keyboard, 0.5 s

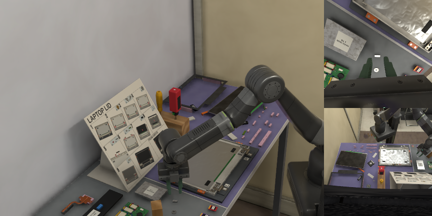R -28 1086 1199, 0 100 0, 100 0 6, 29. Base. Camera 1142, -4 52 86, 100 7 0

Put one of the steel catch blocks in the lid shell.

> a1 f22 s12 e3
